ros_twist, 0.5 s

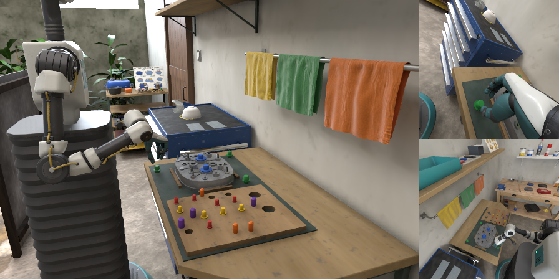R 315 -91 68, 5 5 -100, 68 73 7, 29, tips 15 25 124, 23 69 126, 6 69 126, -10 40 66, -21 39 59. Base. Camera 234 -1315 535, 24 92 -31, 97 -25 -2

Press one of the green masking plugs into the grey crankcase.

twist: {linear: {x: 0.001, y: 0.001, z: -0.056}, angular: {x: 0.00, y: 0.00, z: 0.00}}
gripper: {position: 0.029}
thumb: {thumb_x: 0.000, thumb_y: 0.000, thumb_z: 0.000}
index: {index_x: 0.000, index_y: 0.000, index_z: 0.000}
middle: {middle_x: 0.000, middle_y: 0.000, middle_z: 0.000}
ring: {ring_x: 0.000, ring_y: 0.000, ring_z: 0.000}
little: {little_x: 0.000, little_y: 0.000, little_z: 0.000}
cmd_vel: {linear: {x: 0.000, y: 0.000}, angular: {z: 0.000}}
